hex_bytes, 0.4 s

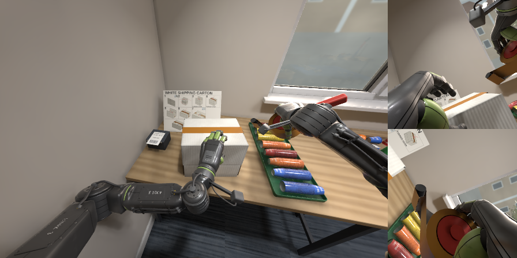R 360 304 420, 47 82 32, -2 -35 94, 96, tips 18 -9 123, 22 111 122, 5 108 125, -11 104 123, -28 101 104. L 113 366 353, 46 52 72, -6 82 -56, 59, tips 15 -14 125, 21 -79 125, 4 -96 125, -13 -97 121, -27 -85 110. Base. Head -5 38. Camera 618, 0 61 79, 100 0 0

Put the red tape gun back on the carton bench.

5676A1B30A8E8C3DB81618008008008008008008008008008008008008008008008316EC70F7FD8307FA6AA8017EF8017FF80D80180080080080080080080381F801800800800800800
